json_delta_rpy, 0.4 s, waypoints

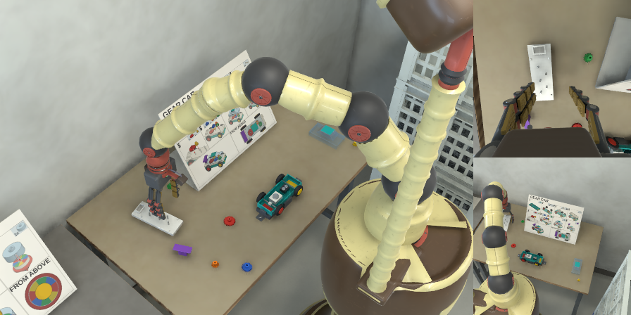R 637 279 80, -1 -1 -100, 17 -99 1, 77. Base. Camera -193 903 1446, 43 -50 -75, -76 -64 -1

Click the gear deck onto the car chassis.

{"arm": {"position": {"x": 19.6, "y": 26.7, "z": -11.1}, "rotation": {"roll": 0.7, "pitch": 0.0, "yaw": 1.0}}}
